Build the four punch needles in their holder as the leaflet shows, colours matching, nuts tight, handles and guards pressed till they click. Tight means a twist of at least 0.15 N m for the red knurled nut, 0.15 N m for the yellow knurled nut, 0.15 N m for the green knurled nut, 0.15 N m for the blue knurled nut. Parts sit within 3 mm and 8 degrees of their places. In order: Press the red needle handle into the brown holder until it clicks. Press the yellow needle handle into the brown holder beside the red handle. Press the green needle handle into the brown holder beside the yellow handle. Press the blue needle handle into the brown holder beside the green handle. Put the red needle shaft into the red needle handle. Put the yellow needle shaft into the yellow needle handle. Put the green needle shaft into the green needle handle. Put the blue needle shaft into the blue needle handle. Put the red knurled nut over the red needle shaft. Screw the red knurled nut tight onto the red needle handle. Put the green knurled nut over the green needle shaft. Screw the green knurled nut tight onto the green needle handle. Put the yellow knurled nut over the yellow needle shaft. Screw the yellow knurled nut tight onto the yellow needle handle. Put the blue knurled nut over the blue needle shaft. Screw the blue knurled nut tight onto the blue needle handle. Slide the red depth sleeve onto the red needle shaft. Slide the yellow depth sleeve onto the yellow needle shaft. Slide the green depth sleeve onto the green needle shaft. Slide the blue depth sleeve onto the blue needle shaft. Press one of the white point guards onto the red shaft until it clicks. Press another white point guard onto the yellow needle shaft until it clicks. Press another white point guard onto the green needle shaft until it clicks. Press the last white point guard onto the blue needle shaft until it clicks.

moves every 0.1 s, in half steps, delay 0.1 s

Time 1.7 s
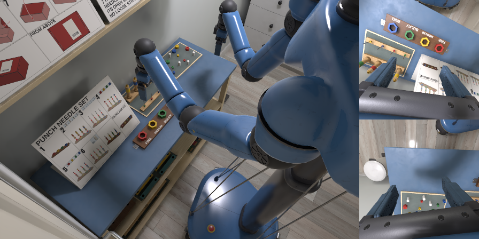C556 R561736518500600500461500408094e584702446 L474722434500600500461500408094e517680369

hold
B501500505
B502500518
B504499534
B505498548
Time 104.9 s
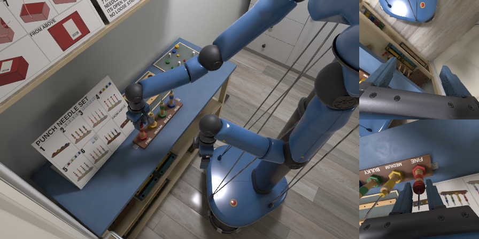C556 R463755411500600500447500415031e536675436 L530743367500600500498500400094e605706350

R500500500500392500500
R500500500500392500500
R500498500500392500500
R500498500500392500500
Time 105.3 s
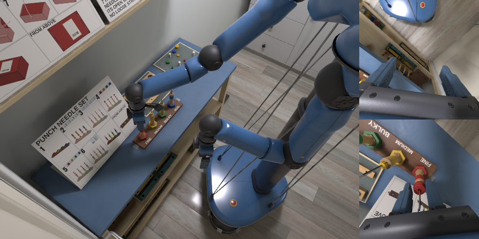C556 R463755411500600501528501404031e535675436 L530743367500600500498500400094e605706350

R502500500500392498500
R502500500500392498500
R500500500500394500500
R500500500500392500500
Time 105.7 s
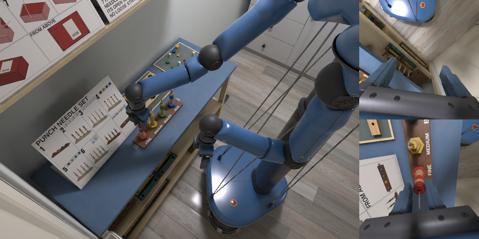C556 R463755411500600500590500456031e535675436 L530743367500600500498500400094e605706350

R500498500500392500500
R500498500500392500500
R500500500500392500500
R500500500500392500500
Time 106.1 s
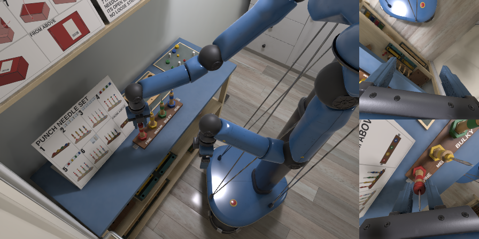C556 R463755411500600500593500537031e535675436 L530743367500600500498500400094e605706350

R500500500500392500500
R502500500500392500500
R502500500500392500500
R500500500500400500500
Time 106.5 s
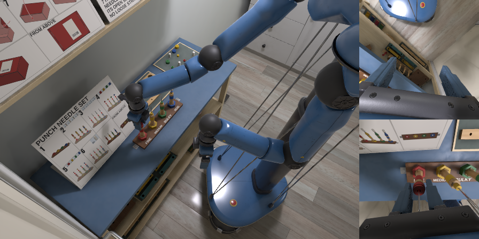C556 R463755411500600500535500594031e536676437 L530743367500600500498500400094e605706350

R500498500500438500500
hold
hold
R500500500500500500481
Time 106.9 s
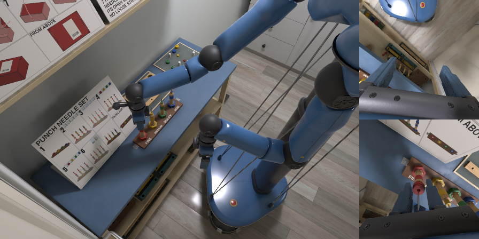C556 R463755411500600500487500599031e536676437 L530743367500600500498500400094e605706350

hold
hold
hold
hold
hold
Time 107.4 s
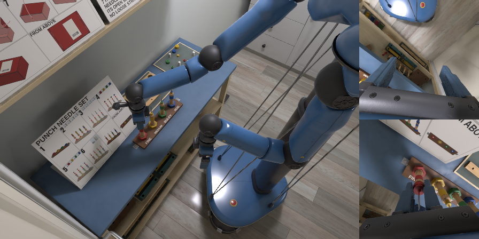C556 R463755410500600500486500599023e536676437 L530743367500600500498500400094e605706350

R500500502500508500500
R500500502500548500500
R500500502500588500500
R500500502500604500500
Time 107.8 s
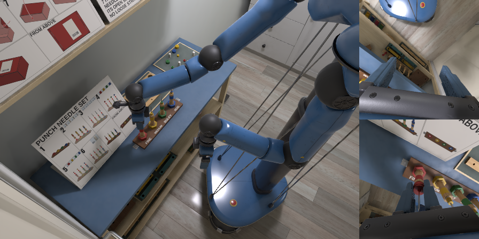C556 R463755411500600500503500600022e535675437 L530743367500600500498500400094e605706350

R500500502500608500500
R500500502500608500500
R500500502500608500500
R500500502500608500500
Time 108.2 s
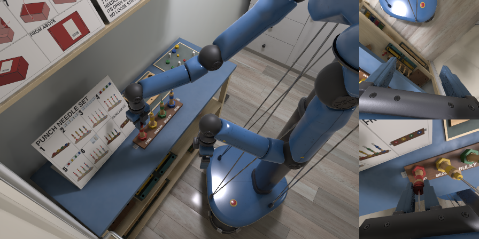C556 R463755411500600500575500566022e535675437 L530743367500600500498500400094e605706350

R500500502500608500500
R500500500500608500500
R500500502502608500500
R500500502502608500500
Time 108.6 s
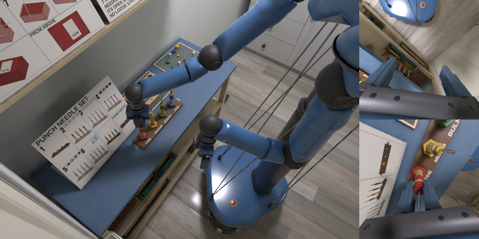C556 R463755411500600500599500489022e535675437 L530743367500600500498500400094e605706350

R500500502500608500500
R500500502500608502500
R498500502502608500500
R498500502502608500500
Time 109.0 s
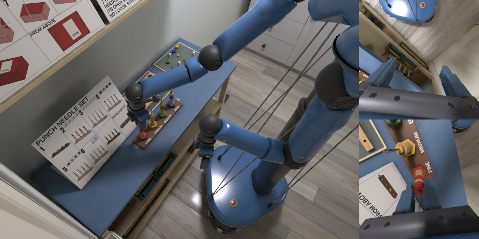C556 R463755411500600500558500419022e536676437 L530743367500600500498500400094e605706350

R498500502502608502500
R498500502500608502500
R498500502502608500500
R498500502502608500500
